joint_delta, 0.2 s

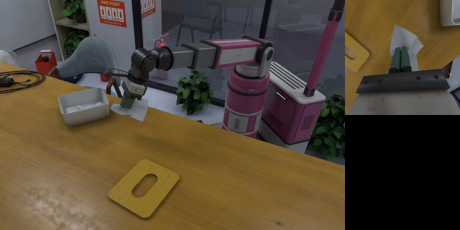R joints -25 103 111 102 -9 -78 21, 684 322 921, 44 4 -90, 8 -100 0, 2. Camera 777 1194 1491, -24 -77 -59, -95 30 0

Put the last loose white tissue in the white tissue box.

R517502503504517497457498
